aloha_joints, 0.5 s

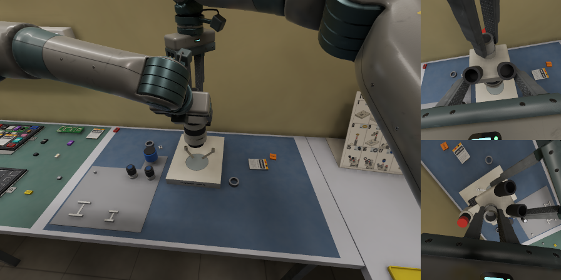R joints 118 -5 -106 58 -57 91 10, 652 103 315, 0 0 -100, -75 66 0, 31. L joints 111 33 -98 132 61 -87 100, 604 106 266, 71 -1 -71, -2 -100 0, 96. Torso joints 600. Base. Camera 139 9 580, 75 7 -66, 9 -100 0
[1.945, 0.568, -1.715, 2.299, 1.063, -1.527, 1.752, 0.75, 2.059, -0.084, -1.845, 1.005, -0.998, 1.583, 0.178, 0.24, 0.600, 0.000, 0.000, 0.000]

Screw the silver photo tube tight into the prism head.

[1.946, 0.567, -1.715, 2.300, 1.064, -1.528, 1.753, 0.69, 2.144, -0.117, -2.032, 1.002, -0.814, 1.493, 1.376, 0.16, 0.600, 0.000, 0.000, 0.000]
